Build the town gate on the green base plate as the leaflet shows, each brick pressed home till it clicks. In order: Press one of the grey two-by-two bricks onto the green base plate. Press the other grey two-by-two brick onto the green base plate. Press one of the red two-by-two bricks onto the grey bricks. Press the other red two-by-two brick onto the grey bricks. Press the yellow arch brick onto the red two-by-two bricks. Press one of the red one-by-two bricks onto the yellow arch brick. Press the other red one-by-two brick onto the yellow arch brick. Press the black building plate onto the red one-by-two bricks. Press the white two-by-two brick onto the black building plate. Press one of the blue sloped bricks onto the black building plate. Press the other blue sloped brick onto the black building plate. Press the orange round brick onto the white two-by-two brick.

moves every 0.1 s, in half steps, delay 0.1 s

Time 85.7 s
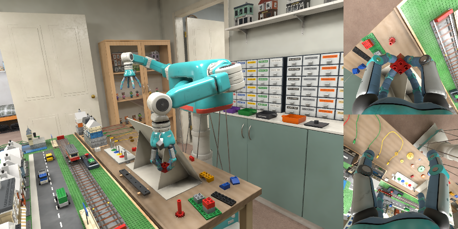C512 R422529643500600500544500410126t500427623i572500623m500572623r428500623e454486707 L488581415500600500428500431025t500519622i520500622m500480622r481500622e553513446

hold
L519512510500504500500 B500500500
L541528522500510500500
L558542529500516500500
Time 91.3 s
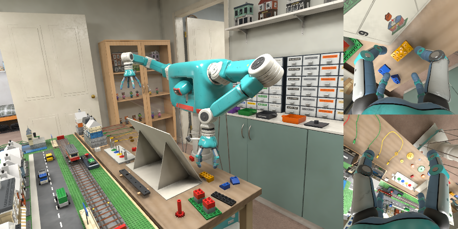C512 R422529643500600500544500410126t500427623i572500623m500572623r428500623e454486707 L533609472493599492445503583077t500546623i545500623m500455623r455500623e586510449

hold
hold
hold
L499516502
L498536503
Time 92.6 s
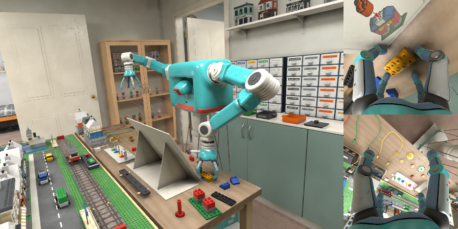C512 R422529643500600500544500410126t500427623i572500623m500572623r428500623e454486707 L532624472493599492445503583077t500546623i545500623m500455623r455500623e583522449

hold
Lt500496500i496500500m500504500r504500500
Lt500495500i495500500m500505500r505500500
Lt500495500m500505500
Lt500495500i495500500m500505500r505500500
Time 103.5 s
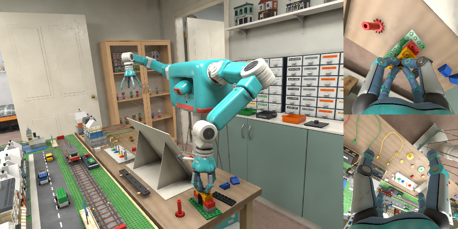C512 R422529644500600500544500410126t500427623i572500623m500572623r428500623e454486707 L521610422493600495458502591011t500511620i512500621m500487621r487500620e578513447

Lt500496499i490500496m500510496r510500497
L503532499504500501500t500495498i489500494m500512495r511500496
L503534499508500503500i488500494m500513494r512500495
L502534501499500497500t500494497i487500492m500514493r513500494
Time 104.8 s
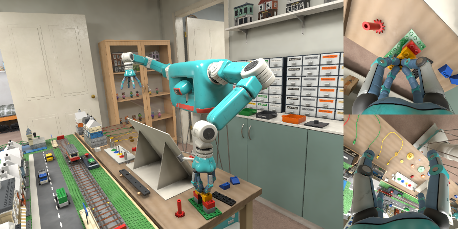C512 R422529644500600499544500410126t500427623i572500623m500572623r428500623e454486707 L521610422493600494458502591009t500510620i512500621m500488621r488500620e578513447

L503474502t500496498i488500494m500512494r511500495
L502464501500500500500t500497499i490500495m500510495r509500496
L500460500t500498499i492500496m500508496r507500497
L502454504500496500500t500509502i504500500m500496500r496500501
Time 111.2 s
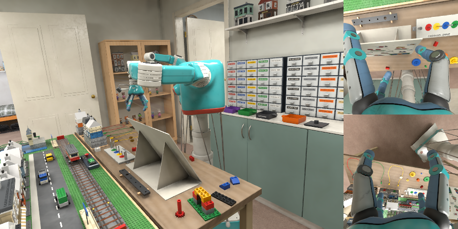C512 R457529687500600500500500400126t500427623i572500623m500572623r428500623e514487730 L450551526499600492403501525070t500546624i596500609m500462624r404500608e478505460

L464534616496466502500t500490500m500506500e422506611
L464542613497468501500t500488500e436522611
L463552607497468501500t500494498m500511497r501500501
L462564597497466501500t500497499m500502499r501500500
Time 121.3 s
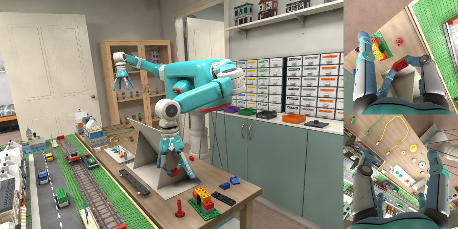C512 R412529627500600500557500418126t500427623i572500623m500572623r428500623e434486695 L497589417503600496430499429025t500519622i581500620m500480622r424500622e556518453

L580540553485524490500
L571540559486522493500
L557542555490520493500
R502498501 L535540538493512496500
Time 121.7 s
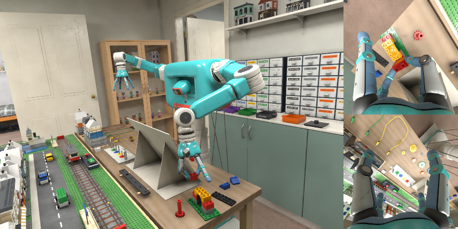C512 R412529627500600500557500418126t500427623i572500623m500572623r428500623e434486695 L514599427508598485419497442025t500519622i581500620m500480622r424500622e572517452

L516534520497506498500
L506522509498504499500
L503508502
hold
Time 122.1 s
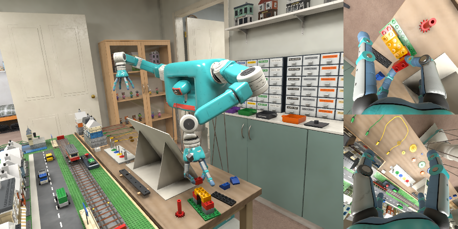C512 R412529627500600500557500418126t500427623i572500623m500572623r428500623e434486695 L517606431509598481416497446025t500519622i581500620m500480622r424500622e576519453

L500498500
hold
hold
L494500501497500498500
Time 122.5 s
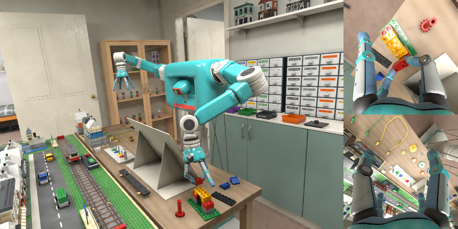C512 R412529627500600500557500418126t500427623i572500623m500572623r428500623e434486695 L517606431509598482416497446025t500519622i581500620m500480622r424500622e575519453

L489502502493502496500
L489504502493502496500
L493506503495500497500
L499514502
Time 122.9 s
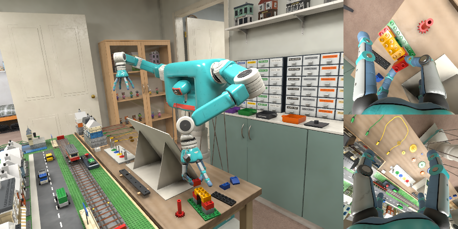C512 R412529627500600500557500418126t500427623i572500623m500572623r428500623e434486695 L515607431511597478415498447025t500519622i581500620m500480622r424500622e573520453

L503520499
L503520499
L501514498
L502508497
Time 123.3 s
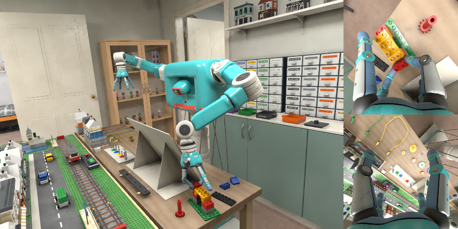C512 R412529627500600500557500418126t500427623i572500623m500572623r428500623e434486695 L515611431512597477415498447025t500519622i582500620m500480622r424500622e571523453

L504506498
L503508499
L502510501
L502514501
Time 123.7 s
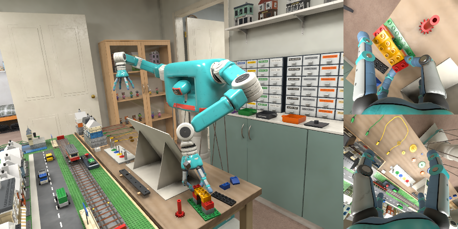C512 R412529627500600500557500418126t500427623i572500623m500572623r428500623e434486695 L515613431512597477415498447025t500519622i582500620m500480622r424500622e571524453

L501516498
L502514501
Lt500478487i503500498m500530483r501500500
hold
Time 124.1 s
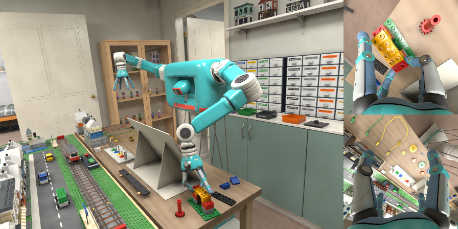C512 R412529628500600500557500418126t500427623i572500623m500572623r428500623e434486695 L515614431512596477415497447025t500519622i582500620m500480621r424500622e570525453

hold
L502506501t500483491i502500499m500523488
L502500501t500494497i501500500m500509497
L502498501t500501500m500499500
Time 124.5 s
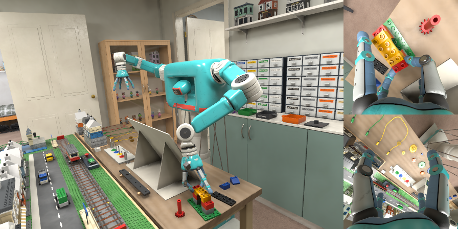C512 R412529628500600500557500418126t500427623i572500623m500572623r428500623e434486695 L515614431512597477415498447026t500519622i582500619m500480622r425500622e570525453

L502496501t500502500m500499500
L502492501t500503500i499500500m500498500
L503484499t500503500i499500501m500497500
L510468492500502500500t500507500i507500495m500493500r489500495
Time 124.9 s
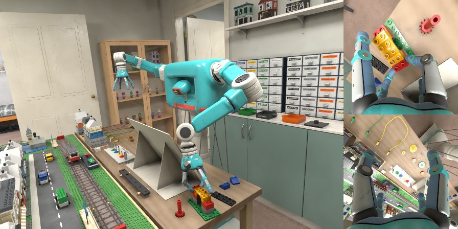C512 R412529627500600500557500418126t500427623i572500623m500572623r428500623e434486695 L515613431512597477415498447032t500523622i581500620m500477622r425500622e571524453

L525454483502504501500t500506501i511500493m500494501r486500492
L555452464504518501500t500505501i511500492m500495501
L582458449508534503500t500502501i509500493m500498501r489500492
L601472445511542505500
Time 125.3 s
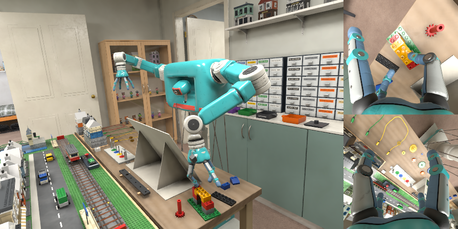C512 R412529627500600500557500418126t500427623i572500623m500572623r428500623e434486695 L524604425509597478411499455044t500529623i592500612m500471623r412500615e578518453

L609484452512544503500i503500497r494500496
L598494479509540501500r496500497
L580502512507536500500
L552508559509536501500i503500497
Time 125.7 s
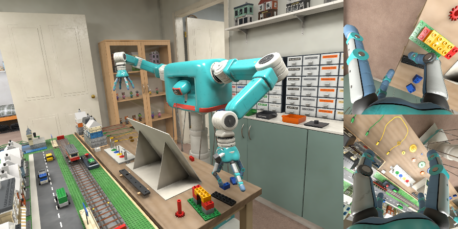C512 R412529627500600500557500418126t500427623i572500623m500572623r428500623e434486695 L545602418501599484401499484045t500530623i594500611m500471623r404500609e595508456

L527510597510540499500i503500497
L504510618511544498500
L489508622512544496500
L479504623512544496500
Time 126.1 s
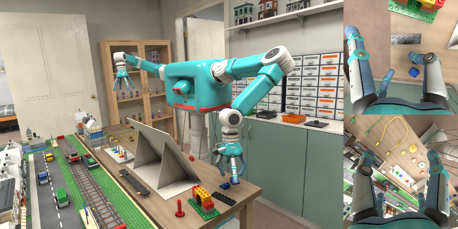C512 R412529627500600500557500418126t500427623i572500623m500572623r428500623e434486695 L550604436498600491401499511045t500530623i593500611m500471623r404500608e603503460

R500498500 L472502623512544496500e486510493
L467498622511544495500e474520488
L464494620511544495500e467530485
L461492621512544493500e454542482
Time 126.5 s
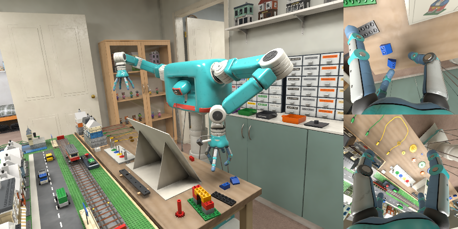C512 R412529627500600500557500418126t500427623i572500623m500572623r428500623e434486695 L543604467500600501412500547045t500530623i593500611m500471623r404500608e600505458

L458490618510544492500e439550479
L454488616508544491500
L452486617508544491500
L450486616507544490500
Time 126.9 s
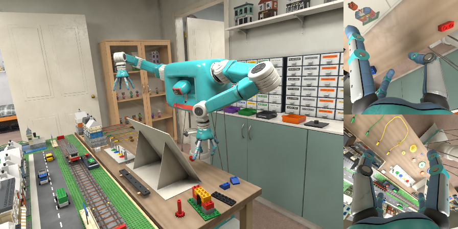C512 R412529627500600500557500418126t500427623i572500623m500572623r428500623e434486695 L533602492508599507433500574045t500530623i593500611m500471623r404500608e587516454

L451490614506542492500
L453502608506536492500e368566523
L456518596504528493500e380560533
L470532564502516497500
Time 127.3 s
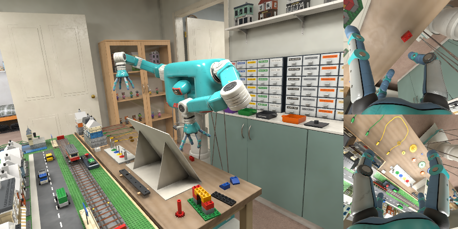C512 R412529627500600500557500418126t500427623i572500623m500572623r428500623e434486696 L523602516517598507457500591045t500530623i593500611m500471623r404500608e560531455

L485538533
L497524512
hold
hold
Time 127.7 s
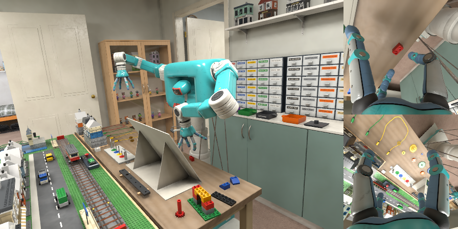C512 R412529627500600500557500418126t500427623i572500623m500572623r428500623e434486696 L519608523518598507462500592045t500530623i593500611m500471623r404500608e549539460

L502498501
L502502501
L500516500
L500534500
L502544501
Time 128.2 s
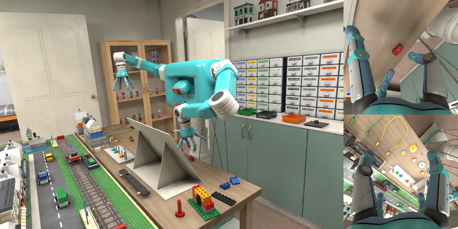C512 R412529627500600500557500418126t500427623i572500623m500572623r428500623e434486695 L519610523518598507461500592045t500530623i593500611m500471623r404500608e550540461

L503546499
L501540498
L502532501t500497500m500503500
L502522501t500494498i503500498m500508498
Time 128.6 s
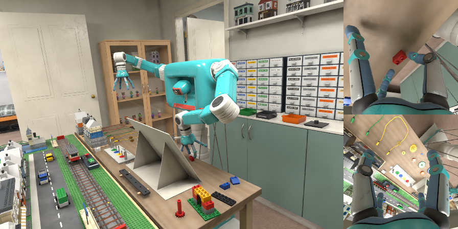C512 R412529627500600500557500418126t500427623i572500623m500572623r428500623e434486695 L519620523518598507461500592045t500530623i593500611m500471623r404500608e551546463

L500512500t500498500i503500497m500502500
L500504500i503500497
hold
hold
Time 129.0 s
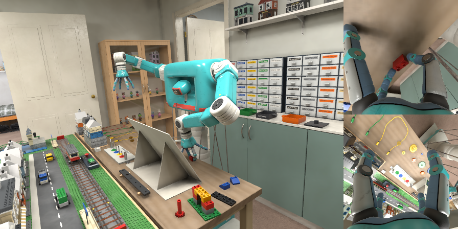C512 R412529627500600500557500418126t500427623i572500623m500572623r428500623e434486695 L519624523518598508462500592039t500526623i595500609m500474623r404500608e551547464

Lt500496500m500504500
Lt500495500m500505500
Lt500495500m500505500
Lt500497499m500504499
